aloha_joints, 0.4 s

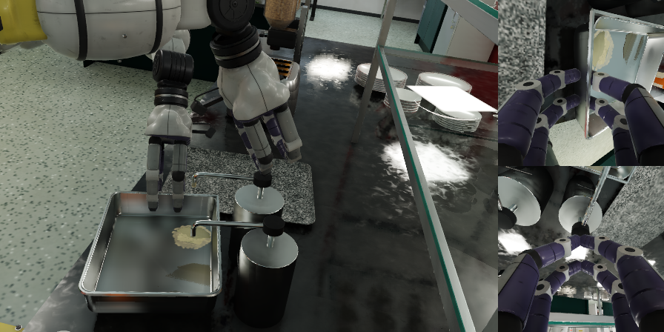R joints 120 -9 -119 43 -52 68 103, 936 137 1172, 35 22 -91, -54 84 0, 0, tips 29 -11 234, 29 8 234, -29 10 234, -29 -9 233. L joints 120 47 -123 113 -61 39 -22, 687 156 972, 18 -56 -81, 25 -77 59, 1, tips 29 13 233, 29 -13 233, -29 -13 233, -29 13 233. Torso joints 588. Camera 1007 -610 1606, -14 84 -53, 97 23 11
[2.095, 0.818, -2.154, 1.964, -1.073, 0.679, -0.386, 0.00, 0.029, 0.013, 0.233, 0.029, -0.013, 0.233, -0.029, -0.013, 0.233, -0.029, 0.013, 0.233, 2.090, -0.150, -2.074, 0.745, -0.904, 1.182, 1.789, 0.00, 0.029, -0.011, 0.234, 0.029, 0.008, 0.234, -0.029, 0.010, 0.234, -0.029, -0.009, 0.233, 0.588]

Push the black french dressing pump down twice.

[2.083, 0.837, -2.147, 1.972, -1.069, 0.658, -0.403, 0.00, 0.029, -0.005, 0.224, 0.029, 0.011, 0.223, -0.029, 0.014, 0.220, -0.029, -0.014, 0.220, 2.089, -0.149, -2.073, 0.748, -0.907, 1.177, 1.793, 0.00, 0.030, 0.009, 0.225, 0.029, -0.021, 0.219, -0.029, -0.019, 0.219, -0.029, 0.019, 0.219, 0.588]
